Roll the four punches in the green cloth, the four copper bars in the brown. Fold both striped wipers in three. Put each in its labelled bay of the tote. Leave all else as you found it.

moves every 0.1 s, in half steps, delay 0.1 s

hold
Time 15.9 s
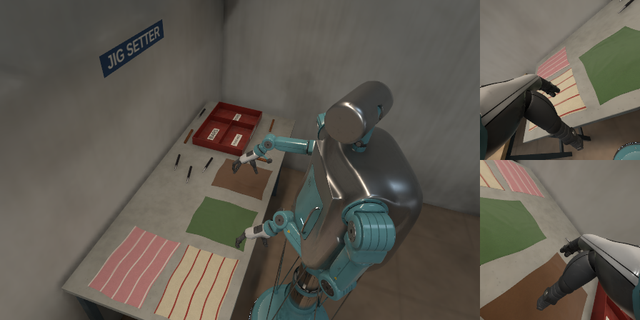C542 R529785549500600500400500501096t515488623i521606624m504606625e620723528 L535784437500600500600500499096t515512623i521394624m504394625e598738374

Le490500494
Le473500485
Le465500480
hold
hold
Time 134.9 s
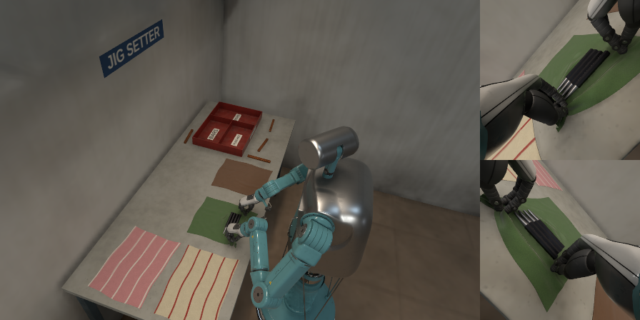C542 R532819507500600500402500517000t513551622i522547624m504552626e605791555 L517820467499600500590501456000t516457622i521445624m504449623e547788384

R498490499500500503500t502485503i500510501m500505500
R500490500t502488503i500506501m500501500
R503494500500500503500t503483503i501512501m500506500
R507498498502500504500t503487503i501509503m501501500
R510500498t503484503i501513503m501505500
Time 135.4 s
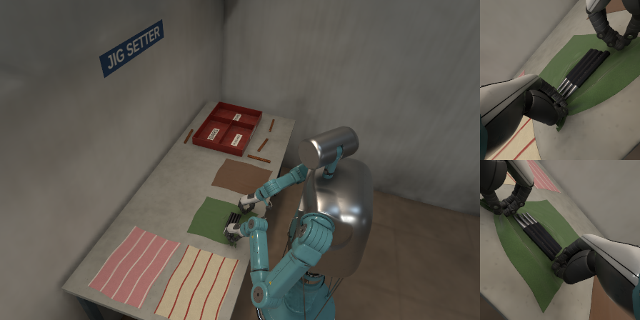C542 R532817507498600500402498517000t513541623i522555624m504558625e605790555 L517820467499600500590501456000t516457622i521445624m504449623e547788384

R510500498500500503500t500495501i499504501m500502500
R508502499500500503500t500492500i499507500m500507500
R508504499t501489500i499510499m500511500
R507506498t501487500i500512499m500513500
R503508497i500509500
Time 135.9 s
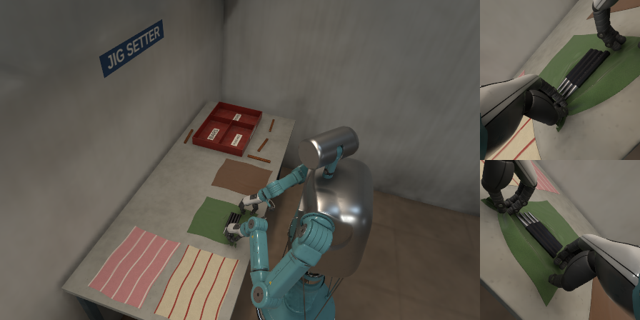C542 R534818506495600501402495517027t515526624i521568625m504568625e607791555 L517820467499600500590501456000t516457622i521445624m504449623e547788384

hold
R500504500
hold
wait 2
R500502500
R500506500
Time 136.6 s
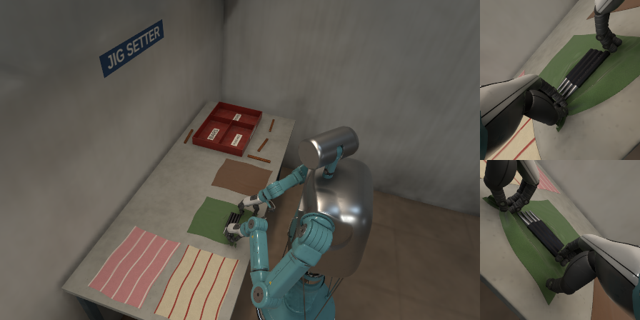C542 R535819506495600501402495517041t515519624i521574626m504575625e608791555 L517820467499600500590501456000t516457622i521445624m504449623e547788384

R500512500
R500512500
R500514500
R500510500
R500508500t500501501
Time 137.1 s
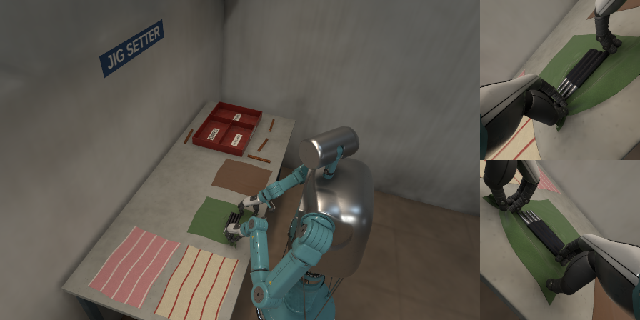C542 R535820506495600501402495517041t515519624i521574626m504575625e608791555 L517820467499600500590501456000t516457622i521445624m504449623e547788384

R500506500
Rt501501501
R502504501
hold
hold
R500506500
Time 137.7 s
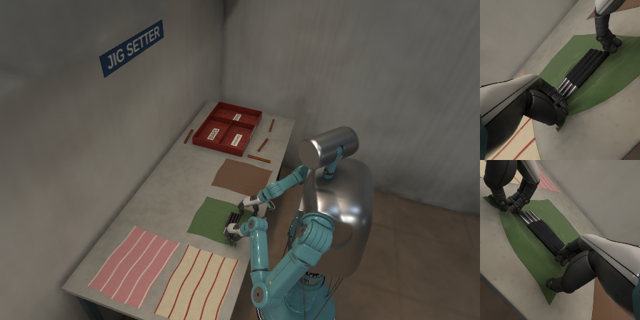C542 R535819506496600501402496517040t515519625i521574626m504575625e608791555 L517820467499600500590501456000t516457622i521445624m504449623e547788384

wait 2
Rt500503500i500499500
R499506502t501510498i500494499m500497499
R496504502t502520495i499487497m500494498
Rt503531490i499480494m500489497
R496504502t503530488i499480493m500488497
R497502500t502520492i500486496m500490498
R496502502t501507498i500493499m500495500
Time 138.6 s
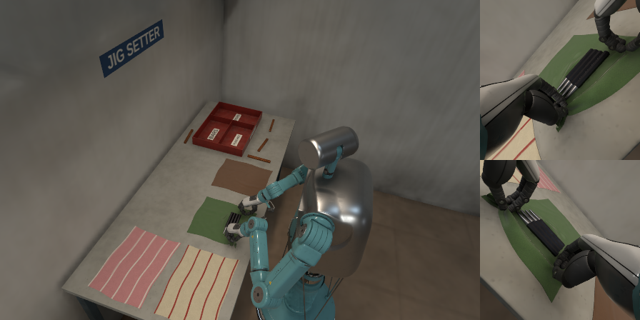C542 R534820506496600501402495517000t517547617i520556621m504564622e608791555 L517820467499600500590501456000t516457622i521445624m504449623e547788384

R494504500t500500502i500495500
R496506502t500501501i500494499m500499501
R497506500t500500501i500495499m500499501
R496508502500500500500
Rt500500501i500498500
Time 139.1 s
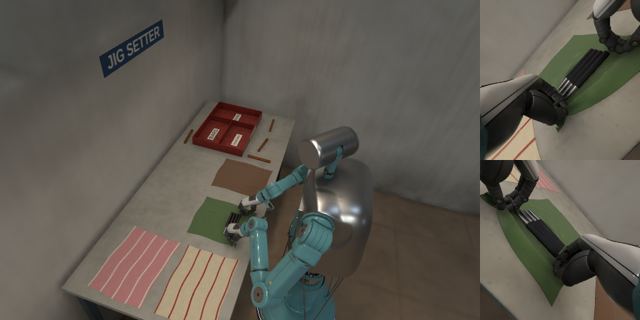C542 R533820507495600501402495517000t516546620i521555623m504558623e608791555 L517820467499600500590501456000t516457622i521445624m504449623e547788384

R497506500t501506498i499495499m500498500
R496506502t502513495i499491497m500496499
Rt503520490i499486494m500493498
R497506503t504523488i499484493m501493498
R497506503t504523488i499483492
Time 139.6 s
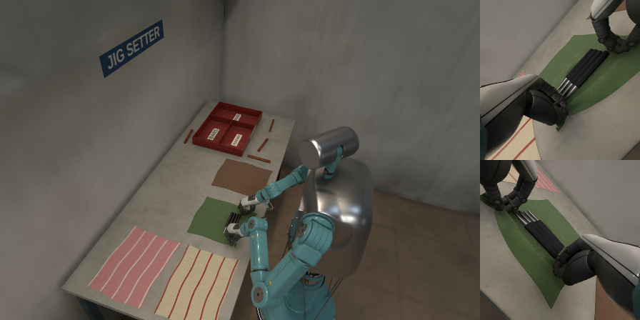C542 R532820507495600501402495517000t515546620i521554623m504554622e607791555 L517820467499600500590501456000t516457622i521445624m504449623e547788384

R496506505i500482492m500495498
Rt505523487i501481491m500494497
hold
R500506500i498481491
R500500500500500500500t502492505i501501502m500502503
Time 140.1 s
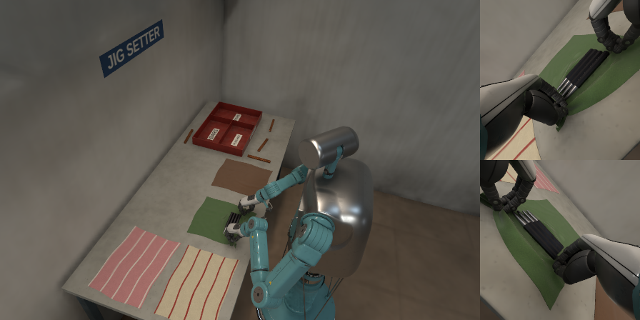C542 R531820507495600501402495517000t514549620i520554623m504552622e607791555 L517820467499600500590501456000t516457622i521445624m504449623e547788384

Rt502494505i501500502m500501503
Rt501496504i500498501m500499502
Rt501501501i500495500m500496501 L500500500
Rt501503500i500494499m500495500
Rt501503500i500493498m500494500
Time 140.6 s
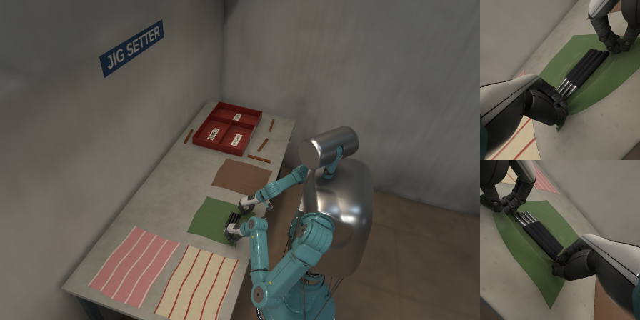C542 R531820507494600501402494517000t514544624i521554626m504553626e607791555 L517820467499600500590501456000t516457622i521445624m504449623e547788384

Rt502508497i499491497m500497498
R502504501t502516493i498486494m500495496
R502502501500502497500t502512495i499490496m500497497
R500498503t502503498i500495498m500500499
R499494502500504500500t502493500i501506500m501506500
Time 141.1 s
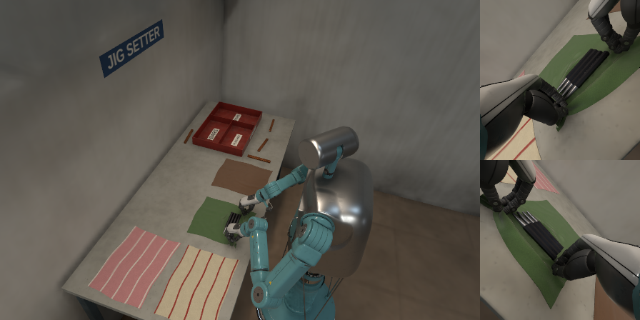C542 R531820507495600501402495517000t514545624i520552626m503550625e607791555 L517820467499600500590501456000t516457622i521445624m504449623e547788384

R500492500500504500500t501496501i500501500m500503501
R500492500t501492501i500505500m500507501
R502494501501502498500t500496501i500501500m500503501
R503494503500504497500t500492500i500507499m500507500
R503494503500506497500t500499500i500501500m500501500
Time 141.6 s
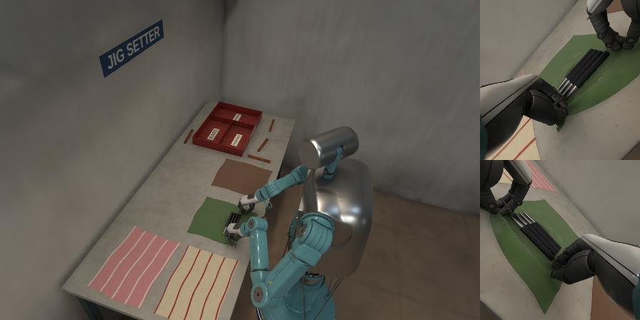C542 R531818507496600501402496520004t515538625i521556626m504556625e606791554 L517820467499600500590501456000t516457622i521445624m504449623e547788384

R503496503500506497500t500495500i500506500m500505500
R504498501500506497500t500499500i500501500m500501500
R507500501500506497500t500493500i500507500m500507500
R507500501500504497500t500499500i500501500m500501500
R507500501500504497500t500494500i500505500m500505500
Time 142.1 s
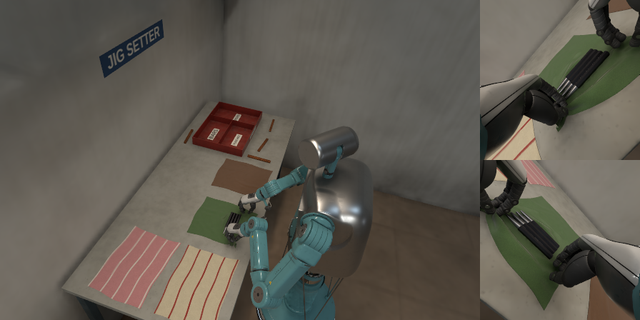C542 R533817508498600501403498525014t515532625i521562626m504562625e605792553 L517820467499600500590501456000t516457622i521445624m504449623e547788384

R507500501t500499500i500501500m500501500
R504502501t500494500i500506500m500506500
R504504501t500490500i500510500m500510500
R503506500t500486500i500513500m500513500
R501506498
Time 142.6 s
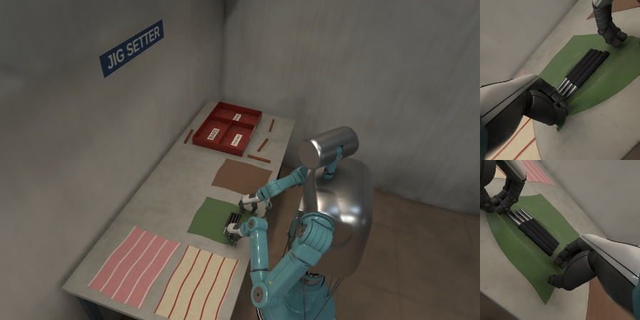C542 R534817508499600501404499527030t515525625i521569626m504570625e606792552 L517820467499600500590501456000t516457622i521445624m504449623e547788384

R500506500
R500504500
hold
hold
R500502500
R500506500
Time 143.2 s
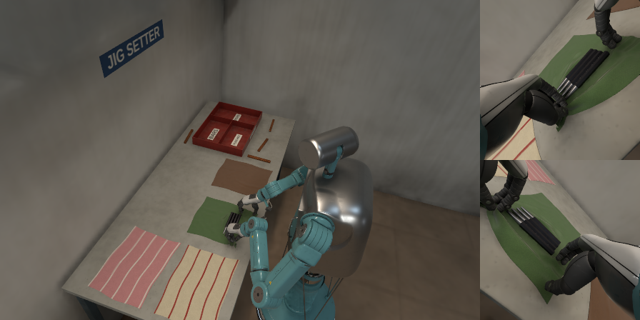C542 R534819508499600501404499527049t515514625i521579626m504579625e607792552 L517820467499600500590501456000t516457622i521445624m504449623e547788384

R500512500
R500514500
R500516500
Rt501500500
R502512501t502501500
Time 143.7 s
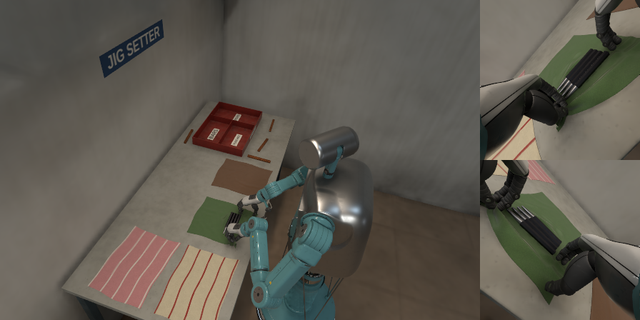C542 R534820508499600500404499527050t514514625i521579626m504579625e607792552 L518820467499600500590501456000t516457622i521445624m504449623e547788384

R502510501500502500500i500501500m501501500
R503508500
hold
R502506501t502501500m500501500
Rt503501500
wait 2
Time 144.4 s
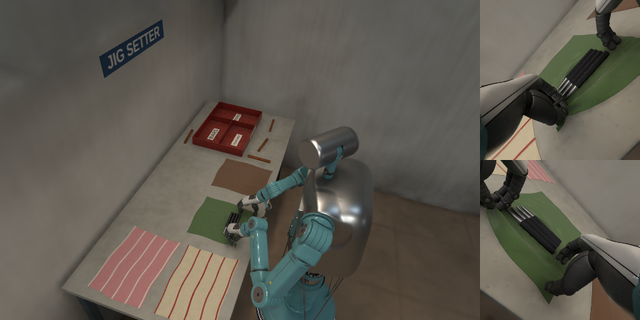C542 R534820508499600500404499527050t515514624i521579626m504580625e607792552 L517820467499600500590501456000t516457622i521445624m504449623e547788384

Rt501503500i500498500m500499500
R500508500t501512499i500492499m500496500
Rt502523496i499485498m500492499
R497508500t503535490i499478495m500488497
Rt502528491i499481495m500488497
R499504502t501512496i500489497m500491499
R499504502t500501501i500497500m500496501
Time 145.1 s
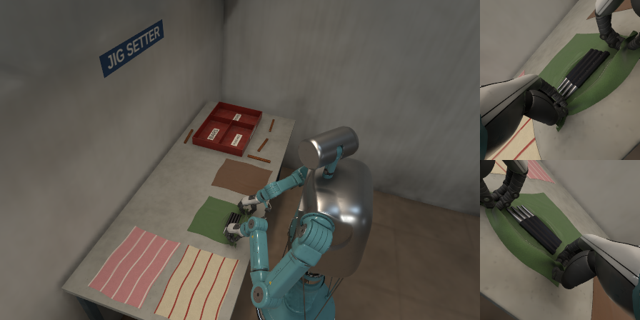C542 R534820508499600500404499527003t517545617i520559622m505568622e607792552 L517820467499600500590501456000t516457622i521445624m504449623e547788384

R499506502t499492504i500503502m500501502
R499506502t498483506i500509503m500505503
R499506502t498480505i501512503m500507503
R499508502m499505503
R499510502t499488503i501507502m499503502
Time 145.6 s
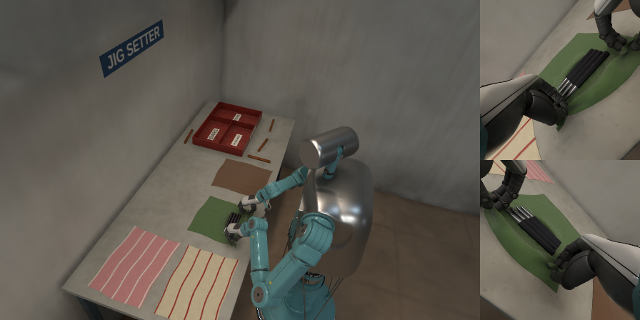C542 R533820508499600500404499527017t516533622i521564624m505567624e607792552 L518820467499600500590501456000t516457622i521445624m504449623e547788384

R499510502t499492502i501503501m499500501
Rt500500501i500501500
R500510503t501507499i499496499m500498499
Rt501511498i499493499m501497499
R500510503
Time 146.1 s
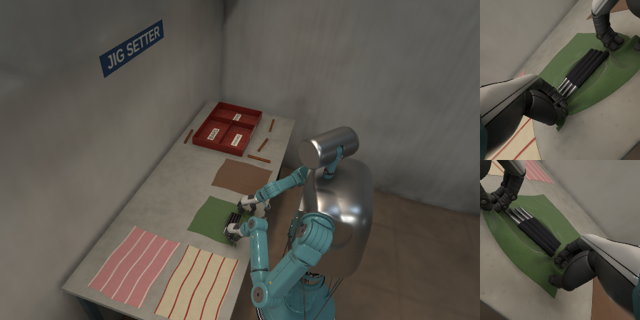C542 R533820508499600500404499527024t515528624i521568625m504568625e606792552 L517820467499600500590501456000t516457622i521445624m504449623e547788384

Rt500505499i500498500
Rt500499500
Rt500497501i500501500
Rt500499500
Rt500501500i500499500m500499500
Rt501506499i500496499m500497500
Rt501513496i500491498m500495499
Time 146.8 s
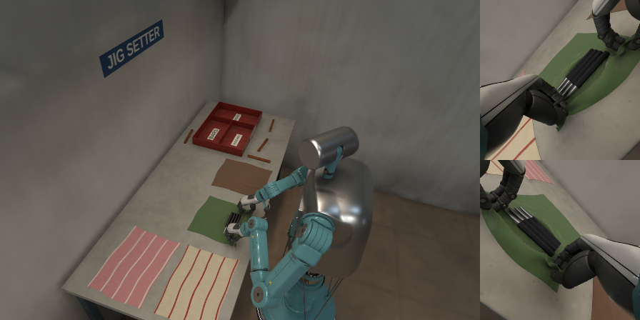C542 R533820508499600500404499528011t516537622i521562624m505564624e607792552 L517820467499600500590501456000t516457622i521445624m504449623e547788384

R502508501t502515495i500490497m500494499
Rt501512495i500492497m500495499
Ri500492497m500496499
R500508500t501511495i499491497
Rt501511495m500497499
Rt501512495
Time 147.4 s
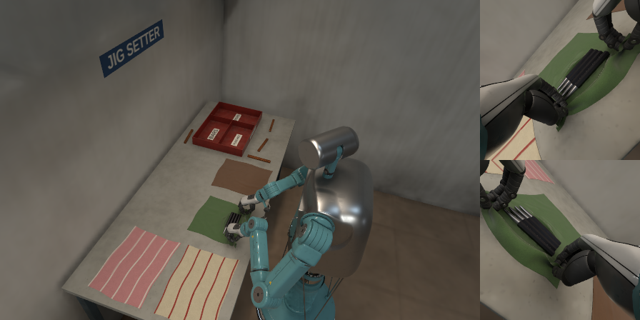C542 R533820508499600500404499528000t516544621i521557623m505557623e607792552 L517820467499600500590501456000t516457622i521445624m504449623e547788384

Rm500498500
Ri500490497m500498500
hold
R500506503t501513495m500497499
hold
Rt501514494i500490496
hold
Ri499489496
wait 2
R500504500t502514494 L499500502
R500502500 L499496502
R499494502501498498500m500497499 L497490500
R499488502 L497486500
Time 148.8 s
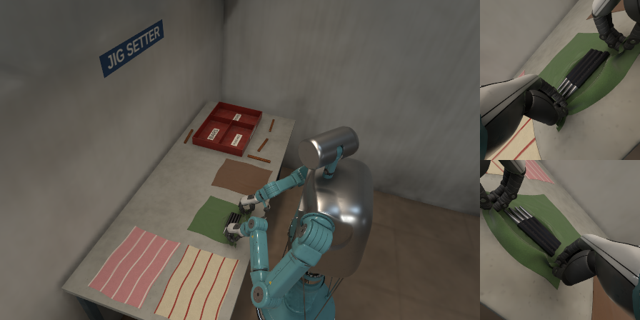C542 R532820508499600500404499528000t516544621i520557624m504556623e607792552 L517819467499600500590501456000t516457622i521445624m504449623e547788384

R496482502500498497500 L497484500
R496480502 L496484502
R493480502498496499500t502515494 L496484502500498497500
R493484502500496497500 L496484502
R492484503500498497500i500488496 L495484503498500496500
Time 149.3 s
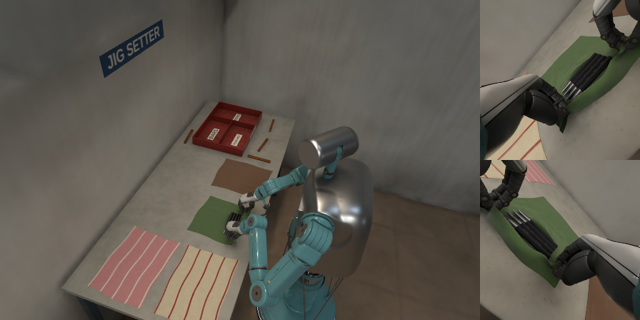C542 R532816509501600500403501525000t516544621i520557624m504555623e604792552 L516815467500600500590500457000t516457622i521445624m504449623e545788386

R490484502498498496500 L492484503498500496500
R489484504498498496500m500496499 L489486504498498496500
R486486504498498496500t502515493i499487495 L489488504498498496500
R486486504500498494500t502516493 L489486504498498496500
R486488504500498494500 L488486505497498495500
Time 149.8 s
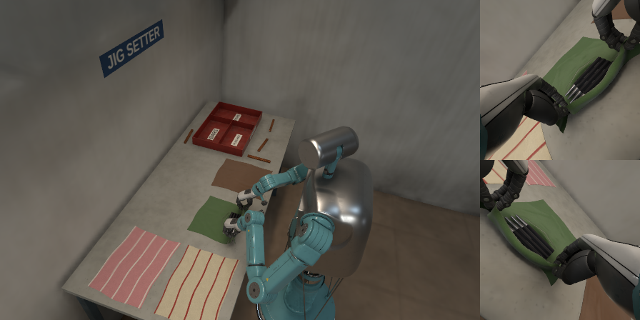C542 R529812510504600499403504523000t516544622i521557624m504555623e600790552 L515812468503600499590497458000t516457622i521445624m504449623e543787389

R486488504498498496500 L486488504497498495500
R485490505498500496500 L486490504498498496500
R488492505498500496500 L489492504497498497500
R493496502 L493494502
hold
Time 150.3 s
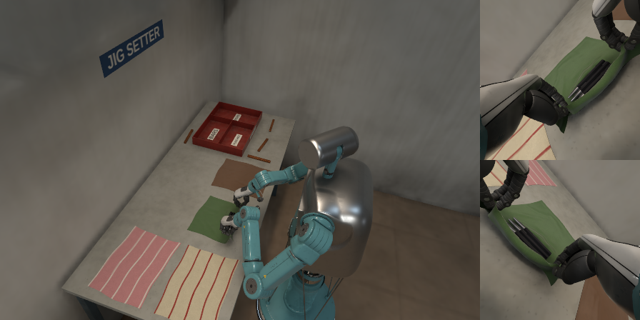C542 R526809510509600498403509522000t516544622i520557624m504555624e595789551 L511809469507600497591492459000t516457622i521445624m504449623e540786393

hold
R500498500
hold
hold
hold
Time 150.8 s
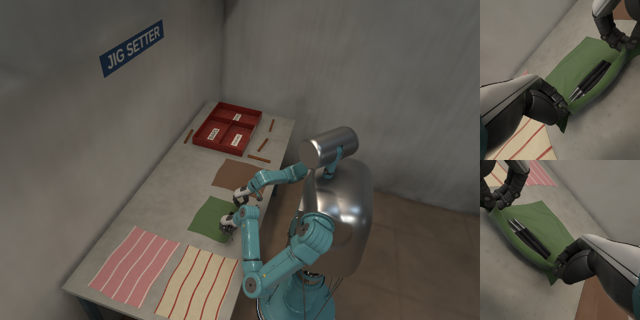C542 R525809511509600498403509522000t516544622i520557624m504555624e594789551 L511808469507600496591492459000t516457622i521445624m504449623e539785393

R496498502501500498500 L497500500500498497500
R493496502500500497500 L493498502
R488494505498500496500 L486494504498498496500
R483492507500500494500 L483492504498498493500
R479490509499500492500 L480492504498498493500
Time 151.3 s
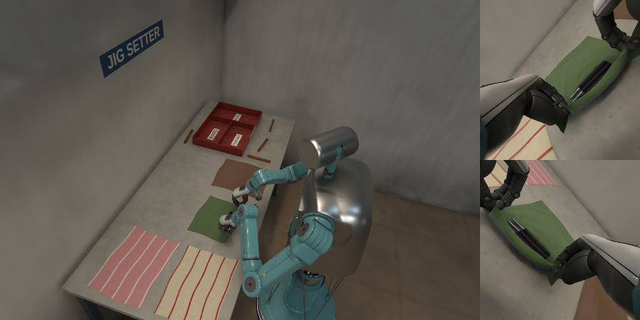C542 R524808511511599498403511522000t516544622i520557624m504555624e593788551 L510808469509599496591490461000t516457622i521445624m504449623e538785394

R478490507499500492500 L479494506498498493500
R477492509498500493500 L478496507497498492500
R478496507497500492500 L476496506495500490500
R478498507498500490500 L476496506495500490500
R475498507498500490500 L478498507496500489500
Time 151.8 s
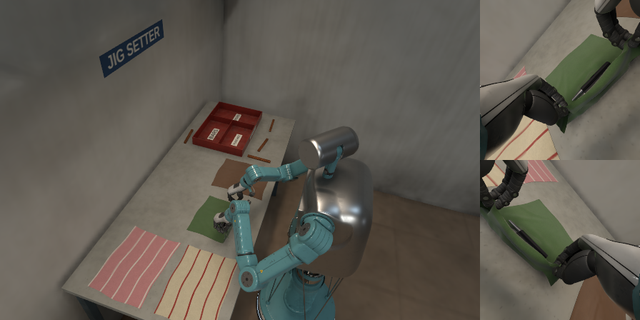C542 R519807513518598496404518522000t516544622i520557624m504555624e586785550 L505806470517598493591482462000t516457622i521445624m504449623e535783399

R475500507498500490500 L477502509496500489500
R475504507496500489500 L477504509496500489500
R477506509498500487500 L476506506495500490500
R478506507498500487500 L476506506495500490500
R478508507498500487500e475478502 L478508507495500488500
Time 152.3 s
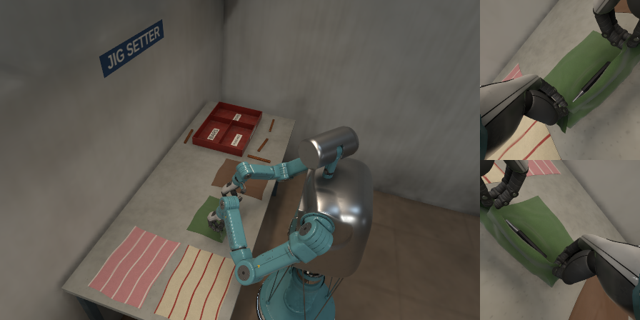C542 R513807515528596494407529521000t516544622i520557624m504555624e580782548 L499807472527596489588471463000t516457622i521445624m504449623e531780404

R479508506496500489500e473476506 L478508507495500488500
R483506507497500492500e481480507 L483506507497500492500
R490506502500500494500e488486505 L489504504498500496500
R496502502
R499500502500500500500
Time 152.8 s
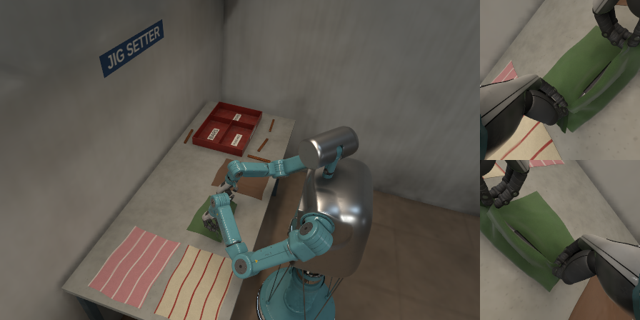C542 R509809516537593492410538521000t516544622i520557624m504555624e574777548 L494809474535593486585462464000t516457622i521445624m504449623e528777409

hold
R500500500
hold
hold
hold
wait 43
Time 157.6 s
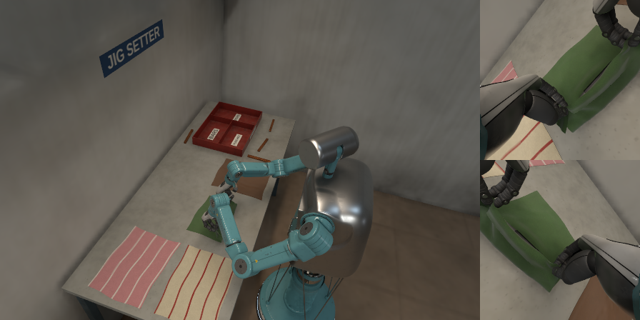C542 R509809516537593492410538521000t516544622i520557624m504555624e574777549 L494809474535593486586462464000t516457622i521445624m504449623e528777409

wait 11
R497502500500500497500 L499502502500500497500
R496504502498500496500 L496506502498500493500
R493508502498500490500 L493510502495498490500
R489512504496500486500e480482499 L492512503495498488500
R487514502495502485500e476476500 L489512504493500486500e486482517
R488514505496502486500e477476499 L489514504493500486500e481476515
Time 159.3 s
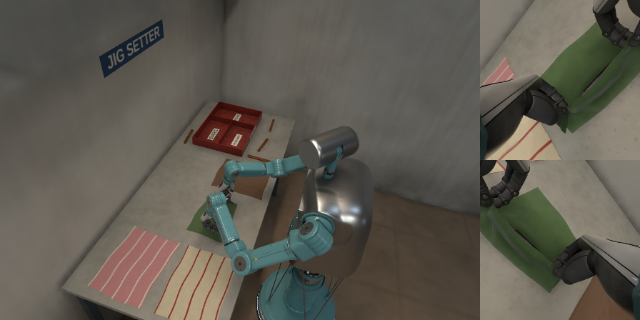C542 R507810516543590491412544520000t516544622i520557624m504555624e571775548 L493810474541590484583456466000t516457622i521445624m504449623e527776411

R489514504498502485500e477478493 L488514505493498486500e483476517
R489514504496502483500e475476492 L489514504495498485500e486478519
R486514504495502485500e475476489 L489514504495500485500e484478521
R488512505496500486500e477476490 L489514504493500486500i498522489e487478521
R492510503498500490500e482480493 L492510503495500490500e488480516
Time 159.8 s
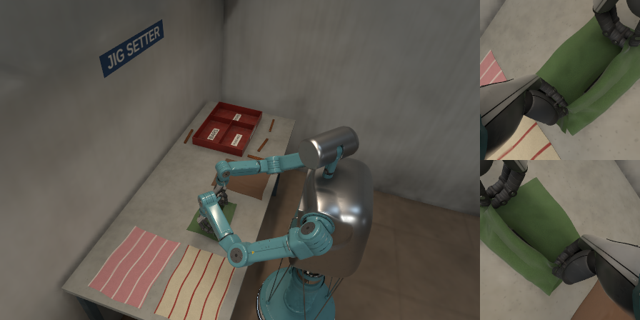C542 R505814517555582487420557519000t516544622i520557624m504555624e565769546 L491814475553582479576443469000t516457622i521445624m504449623e523770416

R494506500498500493500e487484497 L496506502498498493500e491486508
R497502500 L497502500m501507497
hold
hold
Lt504470484
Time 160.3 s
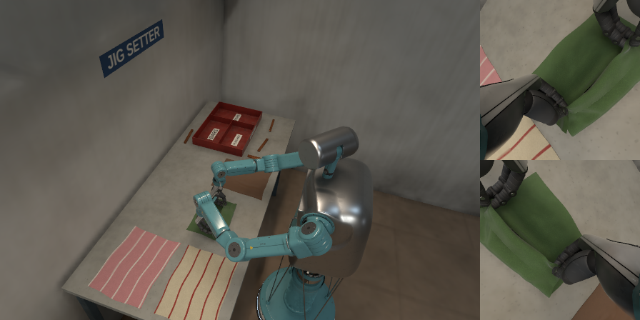C542 R504815518560579486423562518000t516544622i520557624m504555624e562765545 L490815475558579478573438471000t516457622i521446624m504449623e521767419

Li498523489
Lm501507496
Lm501508496
Lt504469483i497523488
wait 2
R499500502t502514494i500488496 L497500500500502500500t503471485i497522490
R496502502t501511495i500490496m500498499 L496502502t501483492i498513494m500503498e494490500
R492502503t501505498i500494498m500501500 L493502502t499504500i499497499m500492501
R490502505500502500500t500497501i500499500m500503501 L489500501t499506501i499497500m500494502
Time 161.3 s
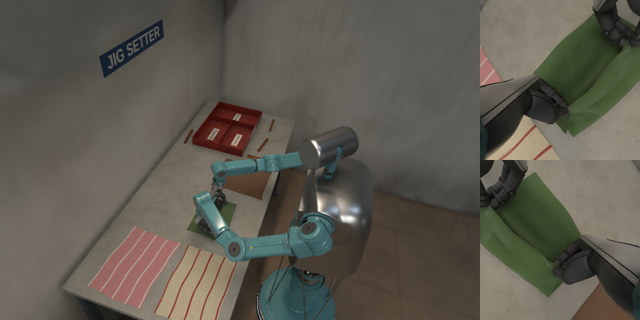C542 R503815518560579485423562519000t516544622i521557625m504555624e562765545 L490815475557579477573438471000t516457623i522446625m504449624e521766419

R488500505t499485502i500508501m500510502 L487500502t499513502i499491501m500489502
R488498505500500503500t499489502i500504500m500505501 L486498504500500503500t500509502i500495501m500495501
R489496504502500504500t499487501i500508500m500507500 L488498505502500504500t500510501i500492500m500492500
R489496504502500504500t500496500i500502500m500502500 L489496504502500504500t500502500i500499500m500499500
R489496504500500506500t500495500i500505500m500505500 L489494504502500504500t500505500i500495500m500495500
